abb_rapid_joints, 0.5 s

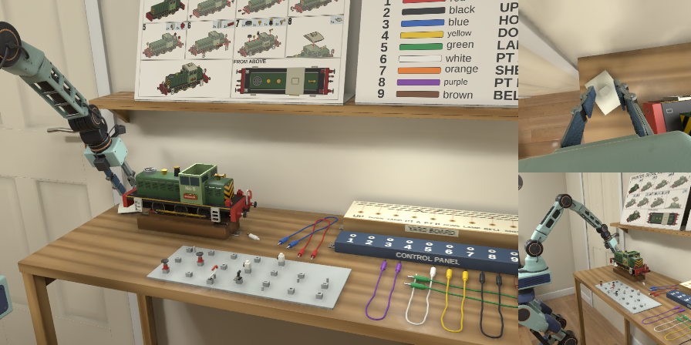R joints 1 34 6 99 -17 18 10, 675 36 869, 49 0 -87, 13 -99 7, 44. Torso joints 274. Base. Camera -535 -928 1376, 87 38 -31, 39 -92 -5
MoveAbsJ [0.5,34.2,6.1,99.1,-17.3,18.1,10.2], vmax, fine, tool0;
g_MoveTo 43.9;
Set_torso [273.5];
Set_base [0.0,0.0,0.0];

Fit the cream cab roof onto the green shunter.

MoveAbsJ [21.8,40.1,28.4,92.9,-13.7,28.0,-18.0], vmax, fine, tool0;
Set_base [-0.1,-0.1,0.0];
